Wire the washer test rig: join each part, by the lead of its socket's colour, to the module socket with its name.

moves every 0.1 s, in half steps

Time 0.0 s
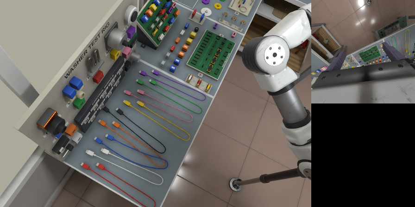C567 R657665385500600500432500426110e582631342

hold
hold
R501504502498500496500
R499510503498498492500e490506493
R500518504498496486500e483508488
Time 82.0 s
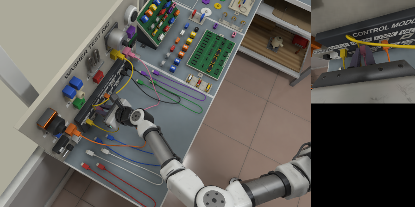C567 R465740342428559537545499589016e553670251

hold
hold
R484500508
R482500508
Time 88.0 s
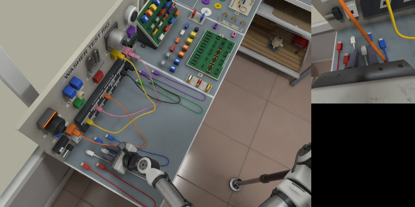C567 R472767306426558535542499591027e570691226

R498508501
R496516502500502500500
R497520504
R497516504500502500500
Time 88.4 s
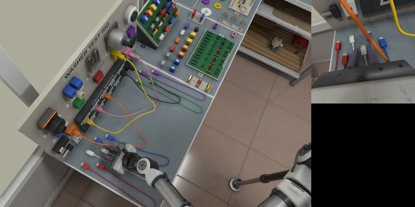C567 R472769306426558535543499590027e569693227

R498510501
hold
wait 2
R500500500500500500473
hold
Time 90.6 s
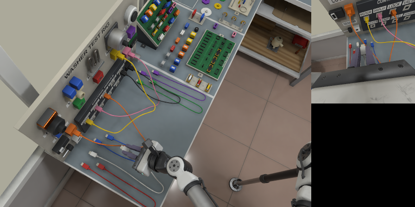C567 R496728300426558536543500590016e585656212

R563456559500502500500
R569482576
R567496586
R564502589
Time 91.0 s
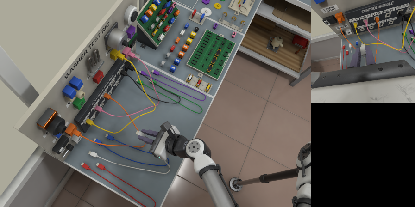C567 R510722315427558536544500590016e582654215

R563502592
R559504594
R554504596
R549504596
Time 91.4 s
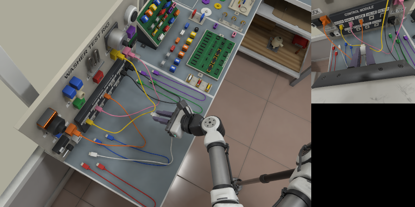C567 R522723334427558536544500590016e568660228

R544504599
R525504601
R499502602
R463502590500502500500
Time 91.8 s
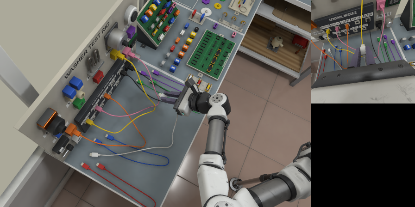C567 R527724355427558536544500590016e554664248

R431500574
R410500557
R404500549
R400500546
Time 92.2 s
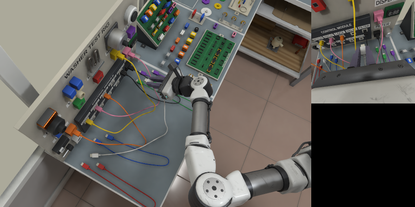C567 R511724368427558536545500589016e550666260

R403502543
R413516521501500502500
R428536501
R453568493
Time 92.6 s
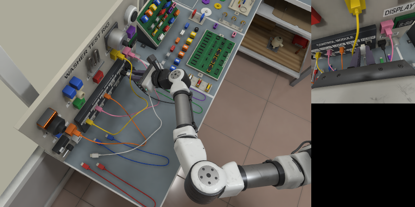C567 R494727374427557537545500590016e548669267

R476594496
R487606501
R486602504
R481580507
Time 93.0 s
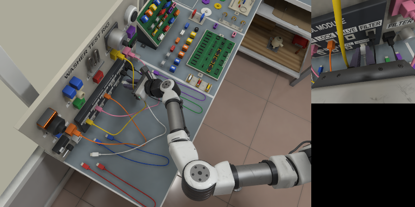C567 R489747375427557537545500590016e548683270

R482554508
R487524506
hold
hold
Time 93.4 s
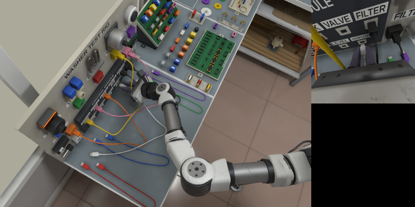C567 R486754376427557537544500590016e549688273

R500500500
hold
R493500503500502500500
R485498507
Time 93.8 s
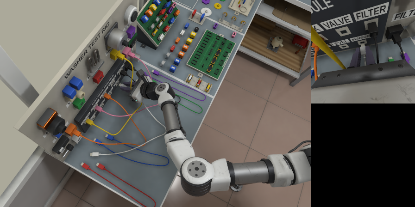C567 R485754376427557537545500589016e548688273

R484498508
R486500509
R488500508
R487500506
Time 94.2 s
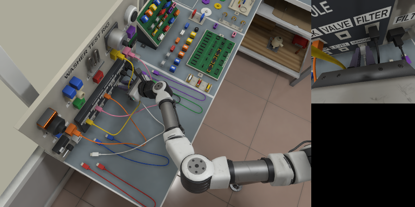C567 R484754377427558537545500589016e548688275

R482500508
R480500509
hold
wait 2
R495500503
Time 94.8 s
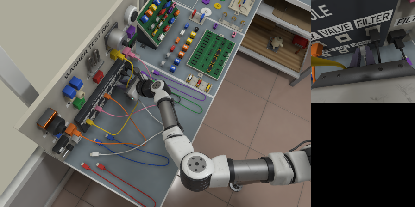C567 R482754378427558537545500589016e548687276

R500500500
R502500499
hold
hold
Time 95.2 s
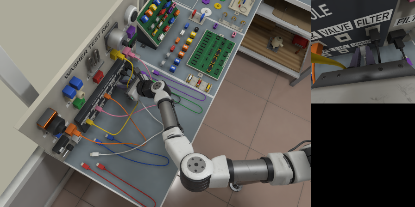C567 R482754378427557537545500589016e548688276

R502500499500500500510
hold
hold
hold
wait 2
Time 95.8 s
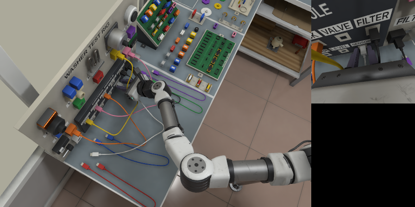C567 R482754378427557537545500589026e548688276

R516496492
R544490477
R571484463500500500474
R589482454500496500500
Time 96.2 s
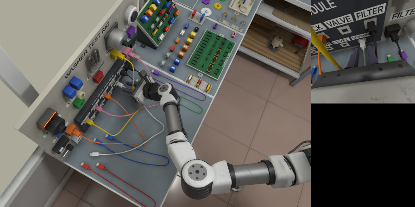C567 R490752374427557537545500589026e549687269

R599486452500492500500
R601490451499490498500
R599492447499488498500
R597490444500486500500
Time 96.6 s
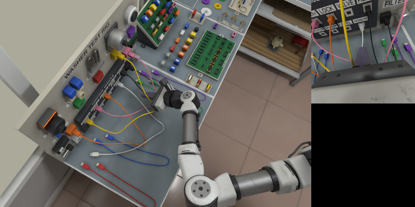C567 R511750363425558532539500592000e551687259

R586486433500484500500
R564480419500482500500
R531474406499482498500
R497470398500482500500
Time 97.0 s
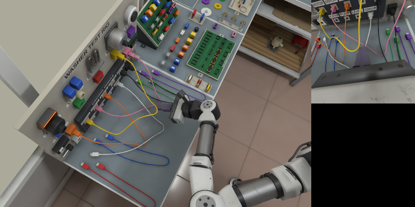C567 R524746347422558524529499596000e555687248

R470468397500484500500
R458468400500484500500
R452468401500486500500
R452468401498486501500
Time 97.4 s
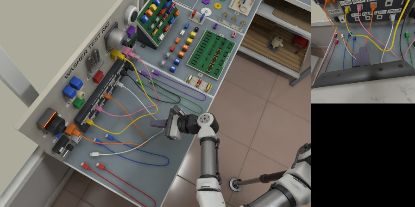C567 R517739326420557515518499598000e564679231

R447468405498486501500
R441470411500484500500
R427480428500484500500
R411490455500484500500
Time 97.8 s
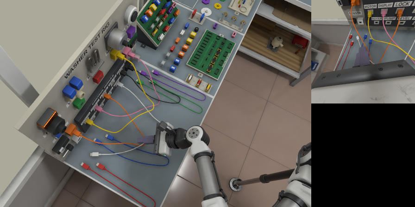C567 R504733308418557506507500600000e572671222

R412502486500486500500
R431508508500488500500
R458508515
hold
